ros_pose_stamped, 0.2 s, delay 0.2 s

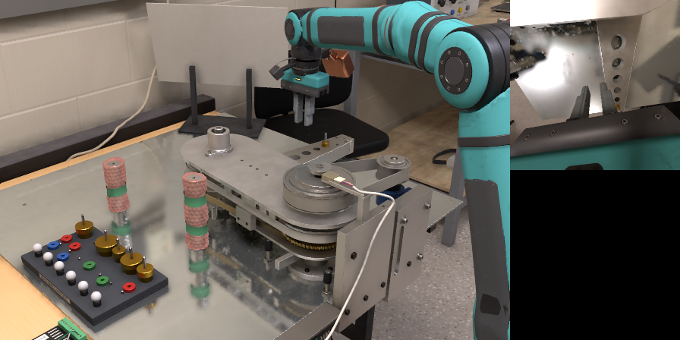R 188 -745 196, 0 0 -100, 55 -84 0, 20. Base. Camera 638 534 730, -22 -87 -45, -97 25 0
pose: {position: {x: 0.1884, y: -0.7454, z: 0.1965}, orientation: {x: 0.958, y: 0.286, z: -0.002, w: 0.001}}
gripper: {position: 0.0196}
base: {forward: 0.0000, left: 0.0000, turn_left: 0.000}

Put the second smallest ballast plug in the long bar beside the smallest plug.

pose: {position: {x: 0.2714, y: -0.6491, z: 0.1967}, orientation: {x: 0.947, y: 0.321, z: -0.001, w: -0.001}}
base: {forward: 0.0000, left: 0.0001, turn_left: 0.000}
